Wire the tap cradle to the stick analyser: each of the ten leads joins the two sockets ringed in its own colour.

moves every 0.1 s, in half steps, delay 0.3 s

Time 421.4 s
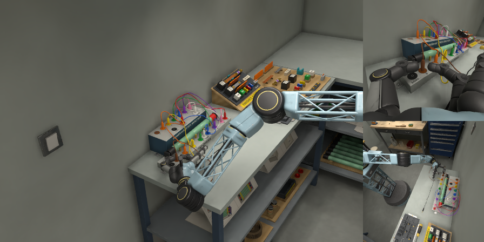C532 R477759592481503598598500519018t500477658i530625657m500520660r470625657e570688572

R503478494e492466479
R500496502
hold
hold
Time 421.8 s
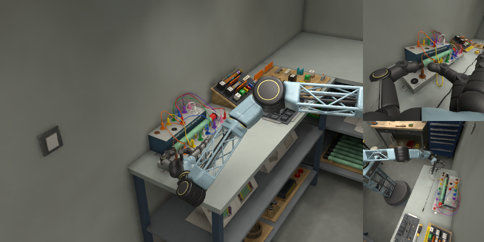C532 R478746585481503598598500519018t500477658i530625657m500520660r470625657e569676570

hold
R502484496492502501500t500501500e504470502
R505468492480502500500t500502499i500499501m500498499r500499500e506434503
R509460485464502503500t500501500i500500501m500499500r500500499e513402509
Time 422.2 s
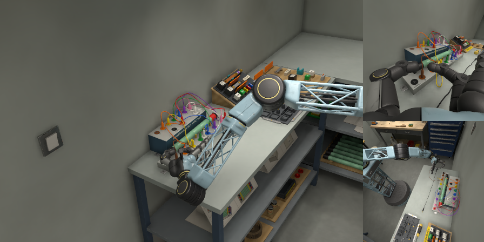C532 R478746586482503598598500519018t500477658i530625657m500520660r470625657e568673567

R516470473451504504500r500501499e521394514
R519480466445506505500e526404522
R522490460443508505500e532432541
R524502462441510505500i500501499
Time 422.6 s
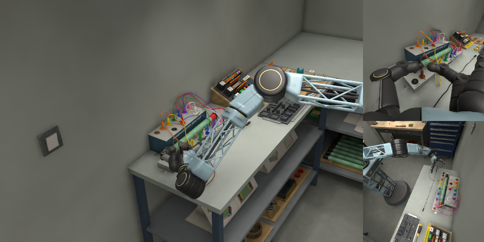C532 R479741584482515597598503518016t500479658i530625657m500519659r470623658e569662568

R521508464441512505500
R521512466445516507500
R519516466445518507500
R519520468447520507500i500502498
